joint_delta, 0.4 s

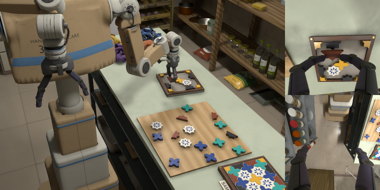R joints 130 -3 -110 72 -83 44 70, 401 -83 1239, 0 0 -100, 0 100 0, 126, tips 0 -74 146, 0 74 147. L joints 6 5 119 103 -26 -106 -104, -63 572 864, 1 0 -100, -99 17 -1, 35, tips 0 26 130, 0 -26 130. Torso joints 632. Base. Camera 1271 -207 1843, -74 34 -58, 41 91 0

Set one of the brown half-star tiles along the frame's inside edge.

R500499499498500501499500 L454527584427495537419485t500493497i500510496 B500500500
